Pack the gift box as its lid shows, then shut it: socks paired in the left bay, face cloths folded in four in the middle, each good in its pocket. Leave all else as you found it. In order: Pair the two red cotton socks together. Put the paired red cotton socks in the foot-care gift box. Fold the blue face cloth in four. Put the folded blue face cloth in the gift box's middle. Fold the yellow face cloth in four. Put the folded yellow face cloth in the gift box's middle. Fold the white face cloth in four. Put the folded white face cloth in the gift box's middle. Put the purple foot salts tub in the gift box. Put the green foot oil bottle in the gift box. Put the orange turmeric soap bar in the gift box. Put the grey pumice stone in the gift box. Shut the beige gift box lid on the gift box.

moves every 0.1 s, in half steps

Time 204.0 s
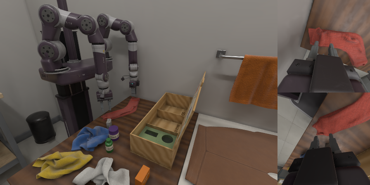C523 R442609439500600500596500528036e434483439 L487610500500600500478500402036e478484502

R497476463500536500500 L496478480500506500500
R497474461500536500500 L496478480500506500500
R496476462498536501500 L496480480498506501500
R497476463498534501500 L496482480498506501500
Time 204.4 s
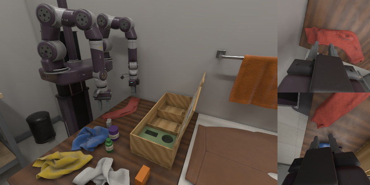C523 R442604431500600500600500502036e433478432 L486606496500600500474500404036e477479498

R497478463500534500500 L496482480500506500500
R497476463500534500500 L496480480500506500500
R496476462498536501500 L498480479500506500503
R495476464498534501500 L496480480
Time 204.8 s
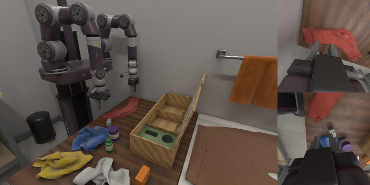C523 R442599424500600500597500477036e433473425 L486602491500600500470500405039e477476495

R496478466500534500500 L497482481500504500500
R498476465500534500500 L497482481500506500500
R497476463500536500500 L496480480500506500500
R496476462498536501500 L497478477498506501500
